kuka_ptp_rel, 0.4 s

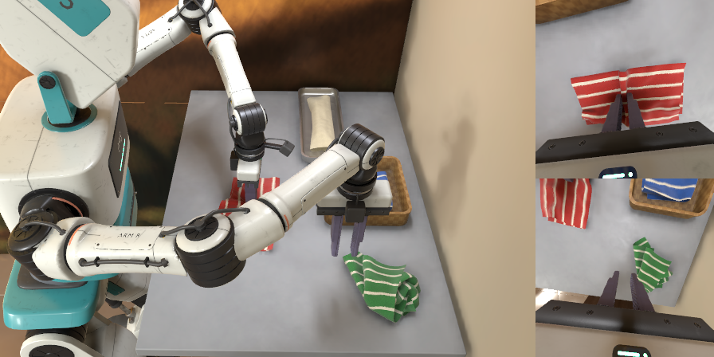R joints 108 24 -100 61 -74 96 -48, 577 -192 132, -1 -1 -100, 99 -10 0, 27. L joints 118 18 -121 105 -67 64 64, 411 61 14, 0 0 -100, -18 -98 0, 13. Torso joints 302. Base. Camera 357 -829 938, 8 72 -68, 99 -10 0

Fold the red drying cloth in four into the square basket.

L: PTP_REL {A1 0.05, A2 -0.03, A3 -0.04, A4 0.06, A5 -0.09, A6 -0.03, A7 0.13}
L: GRIP(5.7)
